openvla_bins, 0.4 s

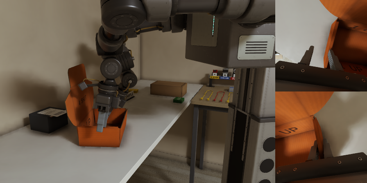R -145 115 1019, -50 84 23, 8 -22 97, 14. L -126 121 768, -18 97 18, 8 -17 98, 44. Base. Camera 1191, 0 -97 -23

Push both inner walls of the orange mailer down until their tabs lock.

128 136 130 128 128 128 20 128 128 128 128 128 128 103 128 128 128
